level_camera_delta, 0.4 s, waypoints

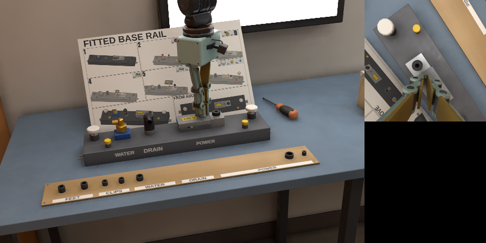R 24 577 1237, 0 100 0, -54 0 -84, 7. Base. Camera 677, -3 45 89, 100 6 0

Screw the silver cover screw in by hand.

R506500504500574499493 B500500500
